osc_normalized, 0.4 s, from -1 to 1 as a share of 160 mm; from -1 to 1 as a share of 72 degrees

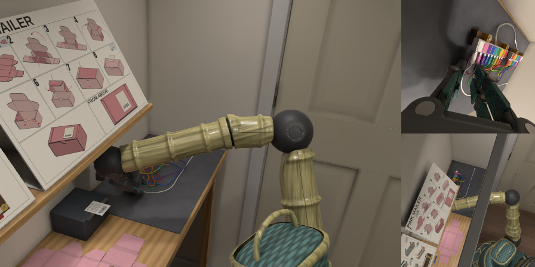R 678 -102 35, 30 -56 -77, 36 -68 63, 21. Base. Camera -118 454 763, 60 -64 -48, -70 -71 6

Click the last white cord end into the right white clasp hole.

[-0.022, -0.012, 0.152, 0.000, -0.006, 0.000, 0.04, -0.001, 0.000, -0.001]
